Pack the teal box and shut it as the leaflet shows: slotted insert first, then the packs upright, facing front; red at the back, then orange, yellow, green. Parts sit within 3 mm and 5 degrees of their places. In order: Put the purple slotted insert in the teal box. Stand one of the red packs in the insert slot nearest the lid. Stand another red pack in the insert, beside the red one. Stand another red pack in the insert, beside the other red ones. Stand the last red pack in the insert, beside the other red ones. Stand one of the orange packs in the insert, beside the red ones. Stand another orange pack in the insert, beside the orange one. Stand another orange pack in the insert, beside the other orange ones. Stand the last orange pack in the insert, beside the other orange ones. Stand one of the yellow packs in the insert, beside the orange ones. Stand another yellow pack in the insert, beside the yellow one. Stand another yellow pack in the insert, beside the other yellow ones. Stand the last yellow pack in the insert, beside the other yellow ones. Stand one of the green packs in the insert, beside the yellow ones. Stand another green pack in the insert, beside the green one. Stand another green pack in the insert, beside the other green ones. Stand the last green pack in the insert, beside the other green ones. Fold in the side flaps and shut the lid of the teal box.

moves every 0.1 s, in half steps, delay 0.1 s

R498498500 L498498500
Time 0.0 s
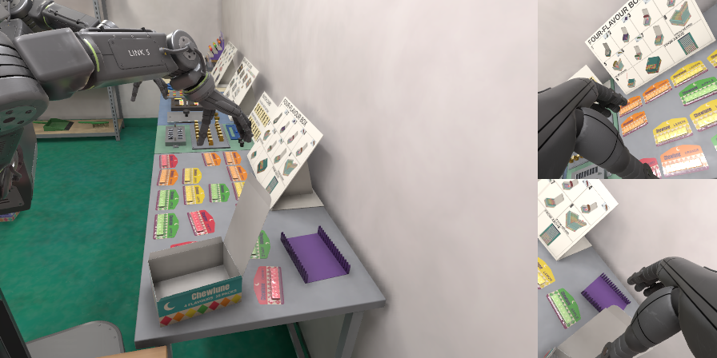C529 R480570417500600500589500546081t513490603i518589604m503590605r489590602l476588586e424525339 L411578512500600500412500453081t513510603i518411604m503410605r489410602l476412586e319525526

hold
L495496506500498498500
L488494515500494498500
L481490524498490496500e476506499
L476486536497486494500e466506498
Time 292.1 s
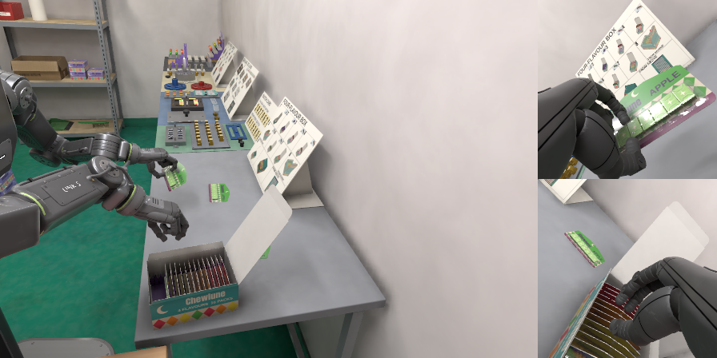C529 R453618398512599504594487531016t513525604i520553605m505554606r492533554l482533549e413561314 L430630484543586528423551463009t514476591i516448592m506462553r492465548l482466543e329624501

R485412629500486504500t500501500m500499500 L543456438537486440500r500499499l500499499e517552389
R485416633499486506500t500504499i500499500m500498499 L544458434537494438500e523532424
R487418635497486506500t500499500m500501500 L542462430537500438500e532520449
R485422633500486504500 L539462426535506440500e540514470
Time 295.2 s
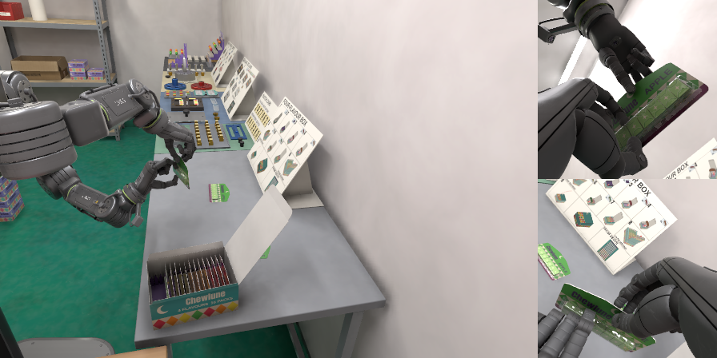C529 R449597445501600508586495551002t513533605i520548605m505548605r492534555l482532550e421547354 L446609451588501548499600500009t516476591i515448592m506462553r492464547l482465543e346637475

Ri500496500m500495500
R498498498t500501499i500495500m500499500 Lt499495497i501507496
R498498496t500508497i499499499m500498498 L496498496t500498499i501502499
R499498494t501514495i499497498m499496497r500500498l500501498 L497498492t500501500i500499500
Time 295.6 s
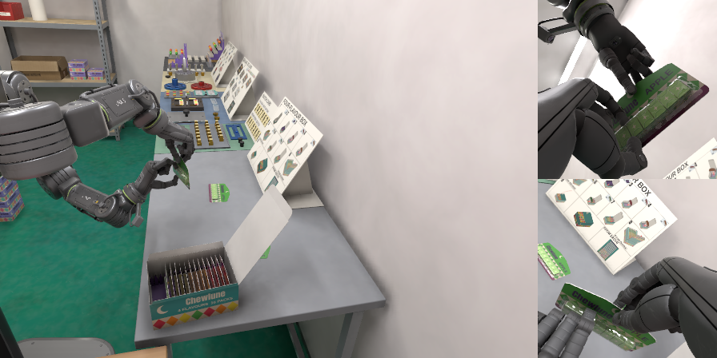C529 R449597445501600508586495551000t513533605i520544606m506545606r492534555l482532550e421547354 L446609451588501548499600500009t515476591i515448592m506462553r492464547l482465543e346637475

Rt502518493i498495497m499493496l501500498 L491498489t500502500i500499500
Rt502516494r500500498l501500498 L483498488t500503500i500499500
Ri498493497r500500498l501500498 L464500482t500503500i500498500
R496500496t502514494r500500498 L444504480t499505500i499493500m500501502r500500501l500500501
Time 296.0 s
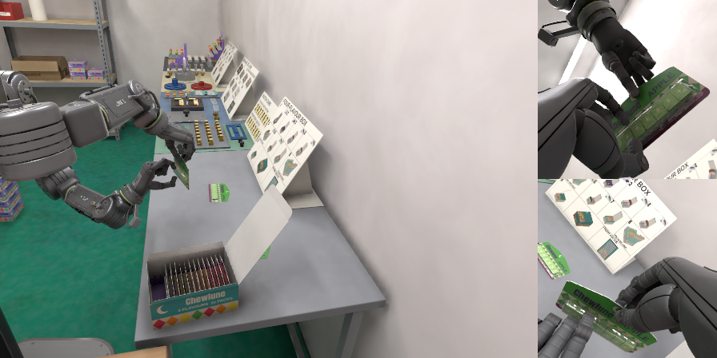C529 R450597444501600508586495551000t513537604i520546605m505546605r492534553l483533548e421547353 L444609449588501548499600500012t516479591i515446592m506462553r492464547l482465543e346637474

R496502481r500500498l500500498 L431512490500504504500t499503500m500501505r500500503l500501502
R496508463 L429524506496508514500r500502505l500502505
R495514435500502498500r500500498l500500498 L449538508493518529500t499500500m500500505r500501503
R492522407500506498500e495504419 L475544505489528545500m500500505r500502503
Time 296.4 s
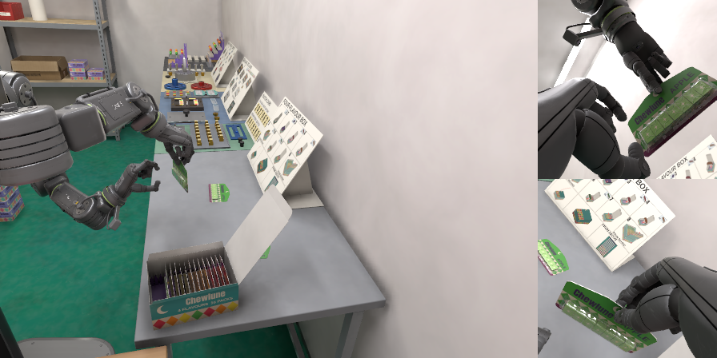C529 R449598439502600508586494551000t512537604i519546605m505546605r492534550l482533545e421548348 L432614448590509543491600498019t515482591i514440592m506463558r492465551l482467547e333635479

R493528384498508498500r500500498l500501498e487502398 L506542517488532555500r500502503
R493532370496512498500e480506391 L526534533489532559500r500501503l501500501
R493534366496514496500e474514392 L537526542491530561500l501500501
R493534366496516496500r499501499l500501499e466516391 L541520545491528563500l500500501
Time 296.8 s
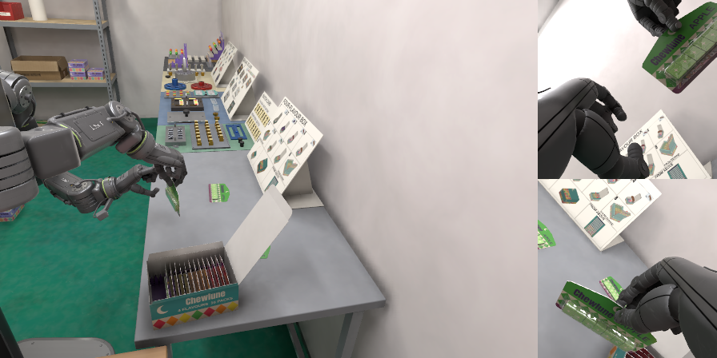C529 R448604417505600507589492545000t512537604i519546605m505545605r492534548l482534544e418549328 L436622453586544524456589496019t514482591i514440592m506463562r492467554l482467548e328631489

R495536367496514496500e458518393 L548518542493524566500r500500501l500500501
R497538367496514498500 L552516538494520568500l500500501
R502538373496512498500 L559516533494514570500l500500501
R507536386496512498500r500501499 L564516525492510570500
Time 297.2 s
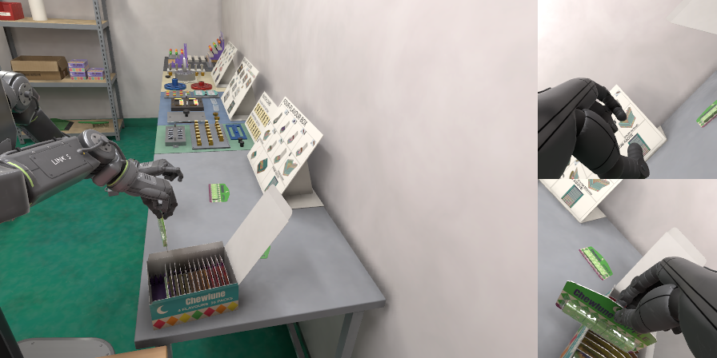C529 R448610396508600506592491538000t512536604i519546605m505545605r491535548l482535543e412552313 L443626459568573512427568500019t514482591i514440592m506463562r492467555l482468549e337624501

R514530415 L571514516490502571500
R516522447 L578512507488498571500
R513512475498502500500 L585510496486494569500e649470463
R507504491 L593510482487492565500e652454455
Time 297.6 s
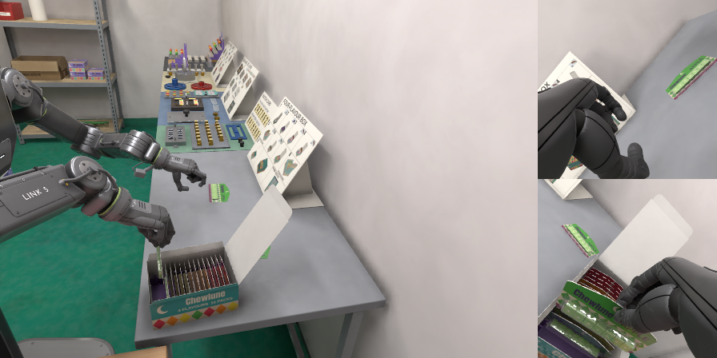C529 R451615382509600504593490534000t512536604i519546605m505545605r491535547l482535543e405557301 L456631462531595507405531497019t514482591i514440592m506463562r492467555l482468550e360617506

L603508465488494551500e648434452
L614510453490494533500e639420449
L621516441494496515500e622424437
L624524436e604444413
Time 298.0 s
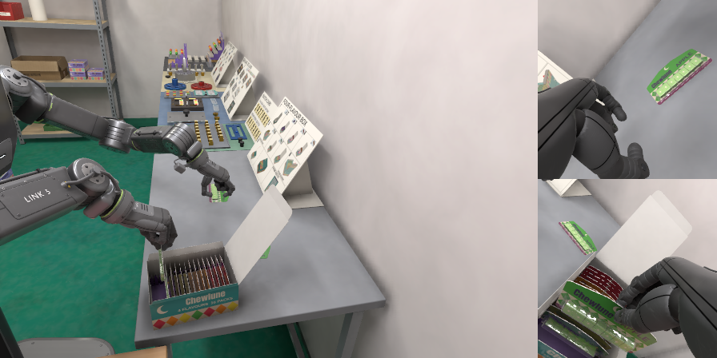C529 R452615381509600503594490534000t512536604i519546605m505545605r491535547l482535543e404557301 L477634454500600500400500492019t514482591i514440592m506463562r492467555l482468550e392604495

L614538434
L600552437
L566558453
Rt501513495r500501500 L533554472
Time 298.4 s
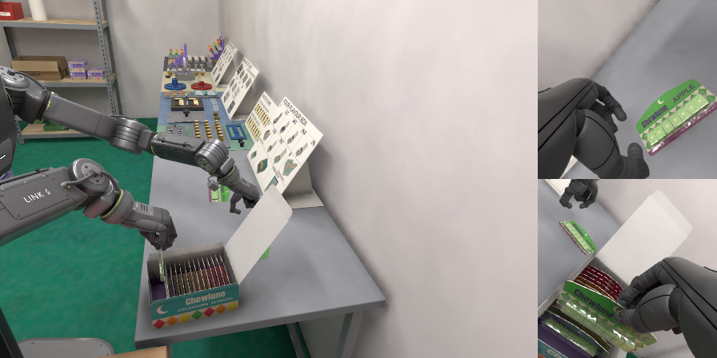C529 R452615381509600503594490534000t512536604i519546605m505545605r491535547l482535543e404557301 L496642444498600500400498492019t514482591i514440592m506463562r492467555l482468550e405598476

L509538489
hold
hold
hold
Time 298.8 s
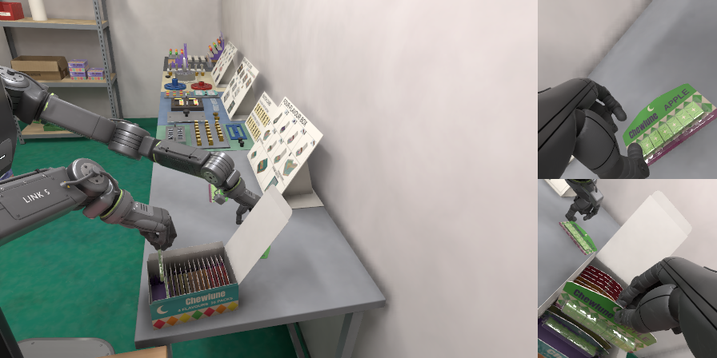C529 R452615381509600503594490534000t512536604i519545605m505545605r492536547l482535543e404557301 L498647442500600500400500492019t514482591i514440592m506463562r492467555l482468550e406599473

L498500500
hold
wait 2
R496498504
hold
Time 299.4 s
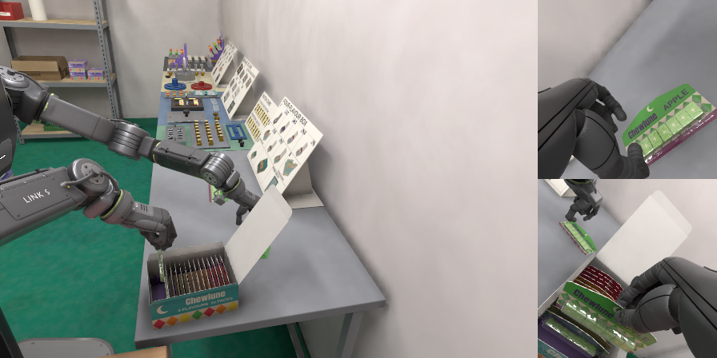C529 R452615381509600503594490534000t512536604i519545605m505545605r492536547l482535543e404557301 L498647442500600500400500492019t514482591i514440592m506463562r492467555l482468550e405600473

hold
hold
R498510498506500503500e496504496 L498510502
R497522494513500506500e489512487 L498522502
R497528490515500506500 L498534502
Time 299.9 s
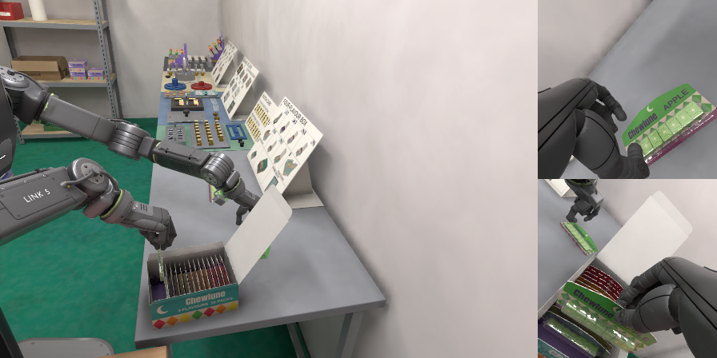C529 R451616382509600504594490534000t512536604i519545605m505545605r492536547l482535543e404557301 L498647442500600500400500492019t514482591i514440592m506463562r492467555l482468550e405600473

R497526492513500506500 L498536500
R499532494 L496536500
R498540498 L496534502500498500500
R498544500502500500500 L498530502
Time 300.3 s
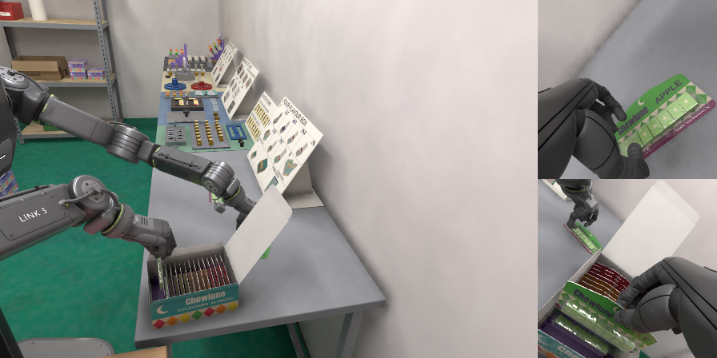C529 R451622380505599513594491533000t512536604i519545605m505545605r492536547l482535543e402561298 L498655442500600500400500492019t514482591i514440592m506463562r492467555l482468550e405602470

R498544502 L498522500
R498534502 L498514500
R498526502 L496508502
R498514502
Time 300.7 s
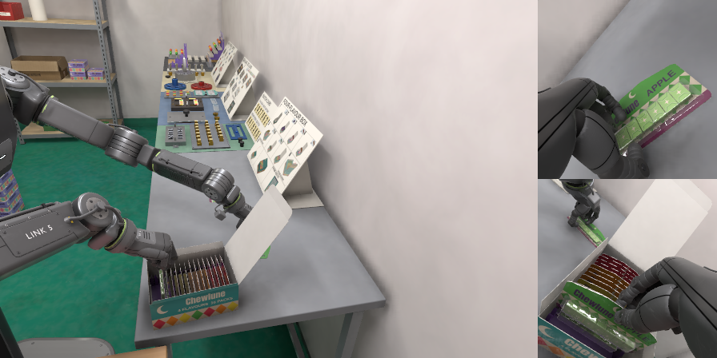C529 R451630380505599513594491533000t512536604i519545605m505545605r492536547l482535543e403566299 L498659442500600500400500491018t514482591i514440592m506463562r492467555l482468550e405602468

R498506502 Li500499500
hold
L498502502
hold
